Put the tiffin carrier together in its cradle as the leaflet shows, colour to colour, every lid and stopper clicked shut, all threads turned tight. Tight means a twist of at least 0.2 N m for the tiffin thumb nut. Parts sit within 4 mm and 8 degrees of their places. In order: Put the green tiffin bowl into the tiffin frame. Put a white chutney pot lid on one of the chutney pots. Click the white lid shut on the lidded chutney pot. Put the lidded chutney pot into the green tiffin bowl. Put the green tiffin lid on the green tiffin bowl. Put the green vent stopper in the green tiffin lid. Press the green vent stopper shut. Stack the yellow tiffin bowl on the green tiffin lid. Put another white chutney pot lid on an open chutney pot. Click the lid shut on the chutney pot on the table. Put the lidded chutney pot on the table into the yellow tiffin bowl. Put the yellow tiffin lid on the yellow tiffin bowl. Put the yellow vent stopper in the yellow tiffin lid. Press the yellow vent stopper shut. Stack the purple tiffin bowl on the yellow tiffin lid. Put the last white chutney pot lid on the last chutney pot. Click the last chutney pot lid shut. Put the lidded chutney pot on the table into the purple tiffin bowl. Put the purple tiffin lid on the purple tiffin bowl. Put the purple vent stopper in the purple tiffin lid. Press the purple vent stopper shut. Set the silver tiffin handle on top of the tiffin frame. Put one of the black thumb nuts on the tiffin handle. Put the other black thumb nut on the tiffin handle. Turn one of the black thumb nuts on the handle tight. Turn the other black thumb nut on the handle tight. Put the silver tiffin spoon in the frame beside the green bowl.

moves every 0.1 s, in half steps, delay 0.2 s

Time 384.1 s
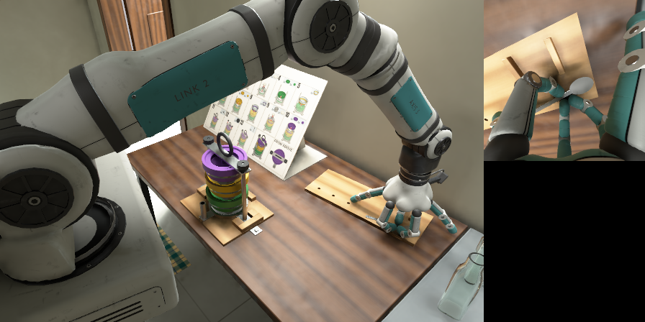C535 R587654394500600500449500414009t500488633i612464629m507511633r493510633l387464629e516525361

Rt500500499m497495500r500499500
Rt500502498i500500501m499498498r502498498l501500501
Rt500504497i497501503m498497496r503497496l505501505
Rt500504497i494502505l506501505
Ri494502505l506502505
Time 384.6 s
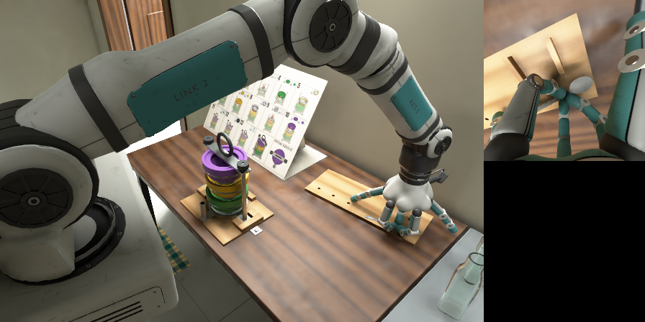C535 R587653394500600500449500414005t500489633i613463629m506508634r493508634l387464629e516525361

Ri494502505m498498498l506502505
Ri494502505r502497497l506502505
Ri494502505l506502505
R500496497i494502504l506502505
R500490497i494502504
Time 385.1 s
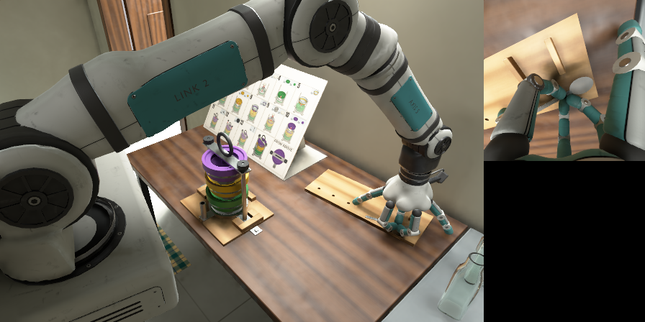C535 R587653394500600500449500414005t500490633i604466636m507509633r493509633l394466635e516525360

R500482497i494502504l503501502
R498480499i494502503
R498472499
R498462499
R500440497500498500500
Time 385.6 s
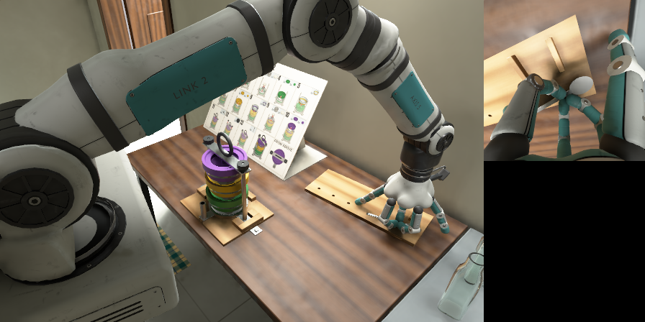C535 R587649394500600500449500414005t500490633i594470642m507509633r493509633l401468641e515522360

R500416497500494500500
R498400499500490500500
R498394499500486500500
R498392499500484500500
R500394497500482500500
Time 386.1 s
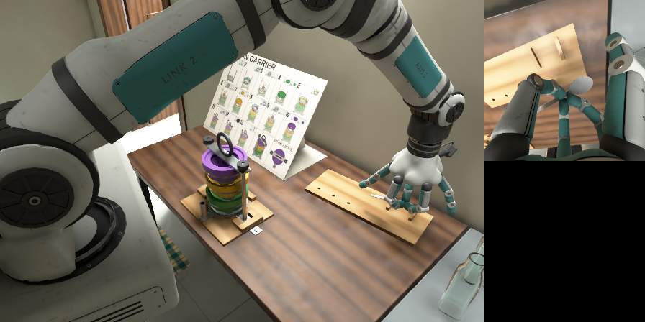C535 R587627394500600500455500411005t500490633i594470642m507509633r493509633l402468641e509508357

R500410497500486500500
R500432497499492502500
R498458499499496502500
Rt500504497i500500501m498499499r502497498
R500496497
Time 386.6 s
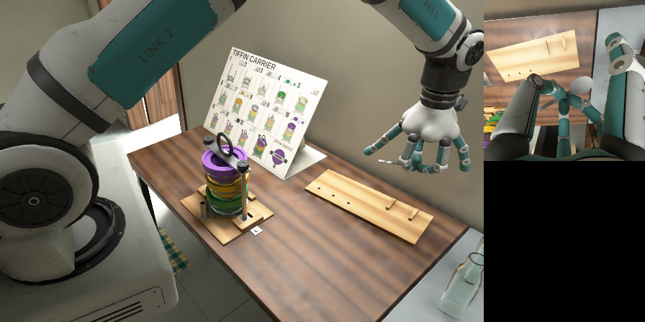C535 R587607394500600500464500407005t500490633i594470642m507509633r493509633l402468641e504499355

hold
hold
Ri499500500m499499499r501498498l498499499
hold
Rl501500500
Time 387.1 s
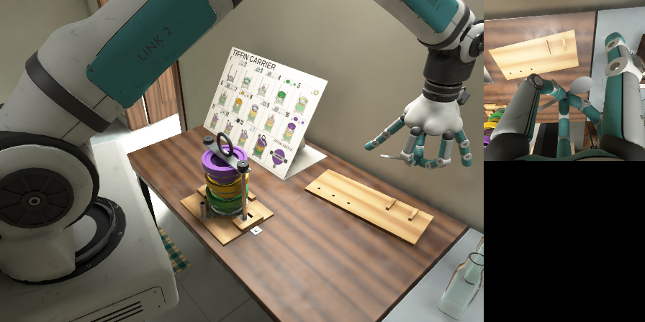C535 R587606394500600499465499406005t500490633i593470643m507509633r493509633l402468641e504499355

Rl503501502
Rl504501502
Rr501499499l504501502
Rl504501502
Rl504501502
hold
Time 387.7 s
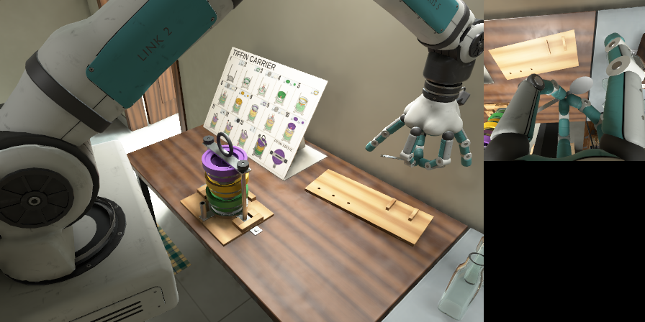C535 R587606394500600499465499406005t500490632i593470643m507509633r493509633l406469643e504499355

hold
B498500500
B491500500
B482500500
B472500500
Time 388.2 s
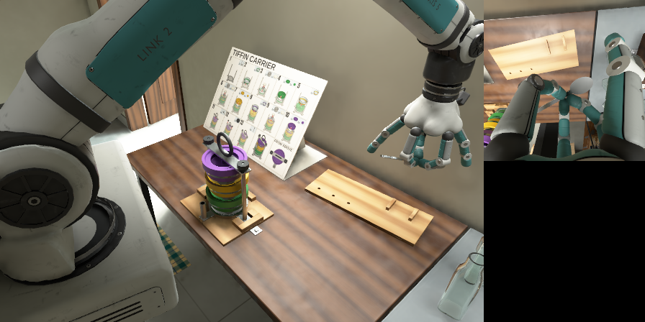C535 R585607393500600499465499406006t500491632i593470643m507509633r493509633l409470645e502499354

B463500500
B454500500
B447500501
B442500501
R498498499 B438500500
